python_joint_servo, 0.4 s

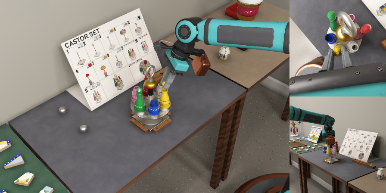R joints -31 -8 111 19 63 124, 515 344 196, 7 38 -92, 98 -18 0, 20. Camera -358 830 1009, 68 -31 -66, -43 -90 -2
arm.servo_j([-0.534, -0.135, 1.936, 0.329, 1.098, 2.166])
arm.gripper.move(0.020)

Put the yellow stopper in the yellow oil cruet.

arm.servo_j([-0.538, -0.126, 1.958, 0.328, 1.074, 2.163])
arm.gripper.move(0.000)
